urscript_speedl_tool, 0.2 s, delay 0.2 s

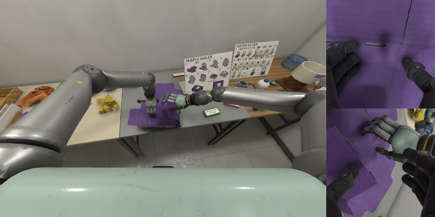R 35 578 422, -70 65 29, -60 -76 25, 67, tips 0 -43 145, 23 41 147, 0 41 147, -23 41 147. L -84 711 470, 1 100 -1, -2 1 100, 66, tips 0 42 145, 23 -41 147, 0 -41 147, -23 -41 147. Base. Head 0 56. Camera 1551, 0 83 56, 100 0 0

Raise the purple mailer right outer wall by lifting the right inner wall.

speedl(in_tool([-0.076, -0.094, -0.152, 0.00, 0.00, 0.00]), a=5) # right
rq_move(117) # right
set_thumb([0.000, 0.000, 0.000]) # right
set_index([0.000, 0.000, 0.000]) # right
set_middle([0.000, 0.000, 0.000]) # right
set_ring([0.000, 0.000, 0.000]) # right
speedl(in_tool([0.000, 0.000, 0.000, 0.00, 0.00, 0.00]), a=5) # left
rq_move(112) # left
set_thumb([0.000, 0.000, 0.000]) # left
set_index([0.000, 0.000, 0.000]) # left
set_middle([0.000, 0.000, 0.000]) # left
set_ring([0.000, 0.000, 0.000]) # left
set_base([0.000, 0.000, 0.00])
set_head([0.00, 0.00])
